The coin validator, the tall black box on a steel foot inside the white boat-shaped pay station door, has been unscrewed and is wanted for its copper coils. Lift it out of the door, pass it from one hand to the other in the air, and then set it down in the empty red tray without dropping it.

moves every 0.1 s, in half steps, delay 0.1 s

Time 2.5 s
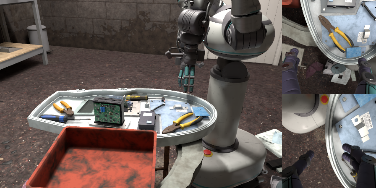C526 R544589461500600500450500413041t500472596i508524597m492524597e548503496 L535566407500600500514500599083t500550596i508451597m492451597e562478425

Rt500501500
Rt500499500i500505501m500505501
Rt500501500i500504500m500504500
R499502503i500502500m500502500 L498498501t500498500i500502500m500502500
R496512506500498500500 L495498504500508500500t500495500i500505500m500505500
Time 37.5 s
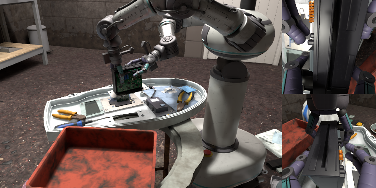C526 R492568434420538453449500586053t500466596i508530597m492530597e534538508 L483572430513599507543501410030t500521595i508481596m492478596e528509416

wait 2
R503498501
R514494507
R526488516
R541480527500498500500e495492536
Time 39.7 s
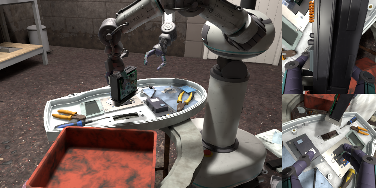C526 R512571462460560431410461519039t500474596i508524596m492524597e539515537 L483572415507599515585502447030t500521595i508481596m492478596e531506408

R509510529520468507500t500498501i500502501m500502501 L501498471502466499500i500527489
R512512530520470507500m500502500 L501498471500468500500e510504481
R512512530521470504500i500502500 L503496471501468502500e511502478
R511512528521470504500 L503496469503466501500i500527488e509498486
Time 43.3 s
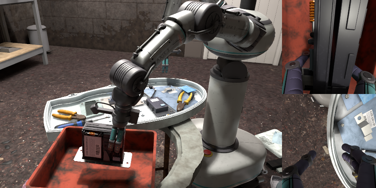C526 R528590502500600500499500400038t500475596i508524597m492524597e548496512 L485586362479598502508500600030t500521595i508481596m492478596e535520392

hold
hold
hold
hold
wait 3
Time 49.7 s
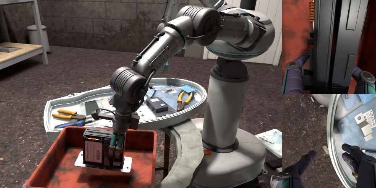C526 R528590502500600500499500400038t500475596i508524597m492524597e548496512 L485590362479598502509500600030t500521595i508481596m492478596e534523392

L500522500
L500514500
L501506502
hold
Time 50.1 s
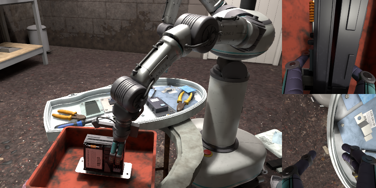C526 R528590502500600500499500400038t500475596i508524597m492524597e548496512 L485595362479598503508499600030t500521595i508481596m492478596e533527391

L500498500
hold
hold
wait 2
L500500500
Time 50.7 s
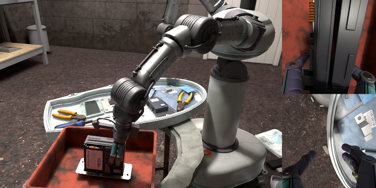C526 R528590502500600500499500400038t500475596i508524597m492524597e548496512 L485595363479598503508499600030t500521595i508481596m492478596e533527391

L500502500
L500504500
L500504500
L500504500
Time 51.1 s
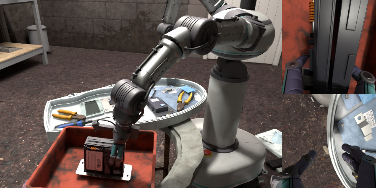C526 R528590502500600500499500400038t500475596i508524597m492524597e548496512 L485596363479598503508499600030t500521595i508481596m492478596e533528391

L500504500
L500506500
L500500500
hold
hold
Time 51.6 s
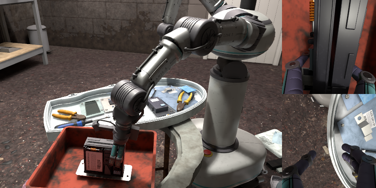C526 R528590502500600500499500400038t500475596i508524597m492524597e548496512 L485597363479598503508499600030t500521595i508481596m492478596e533528391

hold
Li500527487
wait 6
Lt500468481i500525489m500528489
Lt500483494i500512497m500514497
Lt500501500i500500501m500500501
Lm500499500
Li500499500
Lt500499500m500499500
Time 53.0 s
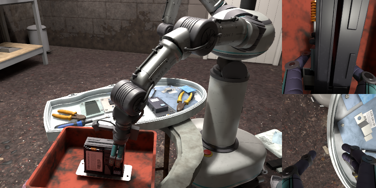C526 R528590502500600500499500400038t500475596i508524597m492524597e548496511 L485597363479598503508499600034t500524596i508480597m492477596e533528391

Lt500501500i500499499m500498500
Lt500505500i500494499m500494500
Lt500510500i500488500m500489501
Lt500510500i500486500m500489501
Li500491500m500494500
Li500496500m500499500
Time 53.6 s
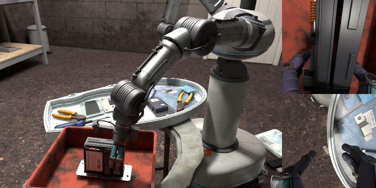C526 R528590503500600500499500400038t500475596i508524597m492524597e548496512 L485597363479598503508499600052t500532596i508469597m492467597e533528391

Lt500500501i500501500m500502500
R500510500 L503488501t500503500i500498500m500498500
R498524501 L506474500t500506500i500494500m500494500
R497538499500498500500 L510454498t500506500
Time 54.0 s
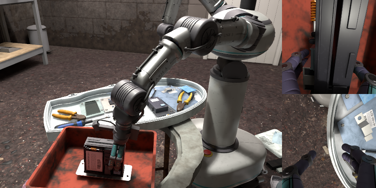C526 R528591503500600500499500400038t500475596i508524597m492524597e548496511 L485596363479598503508499600058t500535596i508466597m492466597e533527391

R497546499 L514438499
R498544501500498500500 L523426510
R498534501t500501500i500499500 L535422523502500499500
R498520501t500504500i500496500m500496500 L546422535
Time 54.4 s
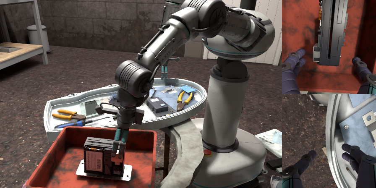C526 R527601502500600500500500400038t500475596i508524597m492524597e542505509 L490581364478598503508499600069t500541596i508460597m492460597e539510392

Rt500505500i500495500m500495500 L555424547
Rt500505500i500495500 L556432549
Rt500506500i500495500m500495500 L549444541
Rt500506500i500495500m500495500 L534460532
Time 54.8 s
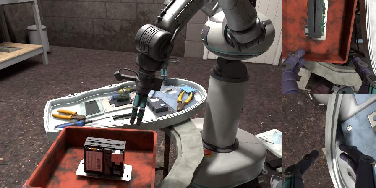C526 R527602502500600500500500400030t500480596i508520597m492520597e542506509 L500567372479598503508498600070t500541596i508460597m492460597e547495397

Rt500506500i500495500m500495500 L522472522
Rt500506500i500495500m500495500 L512484513
Rt500506500i500495500m500495500 L504494505
Rt500506500i500495500m500495500
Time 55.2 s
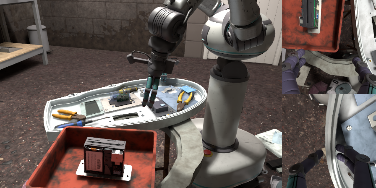C526 R527602502500600500500500400017t500487596i508515597m492515597e542506509 L505561377479598503508498600070t500541596i508460597m492460597e553488401

Rt500506500i500500499m500499500
Rt500506500i500501500m500501500
Rt500503498i500496499m500497499 L500500500
Rt500508495i500489497m500490497
Rt500514492i500485495m500485495
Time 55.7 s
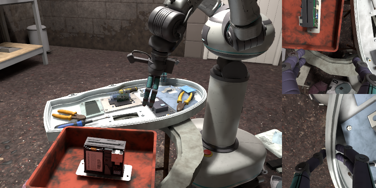C526 R527602503500600500500500400011t500492596i508514597m492514597e542506509 L505561377479598504508498600070t500541596i508460597m492460597e553488401

R505500491500502500500t500515491i500485494m500485494
R513500480500508500500
R525500464500514500500i500488495m500489495
R530498451500518500500t500518490i500491496m500491496
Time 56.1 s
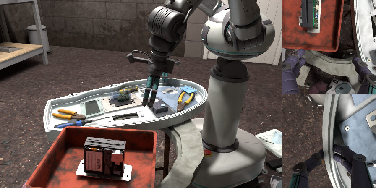C526 R530602499500600500494500400008t500491596i508510596m492510596e543506504 L505561377479598503508498600070t500541596i508460597m492460597e553488401

R530498447500518500500e514498464
R529500449500518500500e506500483
R527500450498518501500e501502493
R528500446498520501500e498506494
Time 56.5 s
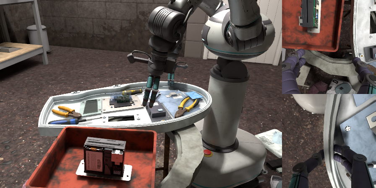C526 R535602489501600501483501402008t500491596i508511596m492510596e545506500 L505561377479598503508498600070t500541596i508460597m492460597e553488401

R528498441500520500500e497512493
R528498441501520502500e494514496
R527500444499520503500e492518497
R527500448498520501500e490520497
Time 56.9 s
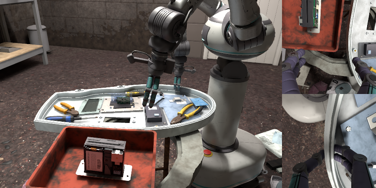C526 R541602477500600501468501405008t500491596i508511596m492510596e544507498 L505561377479598504508498600070t500541596i508460597m492460597e553488401

R525498454499518498500e490522497
R520498460500514500500e490524497
R516500465500512500500i500488496e489524500
R514500471500510500500e491522499
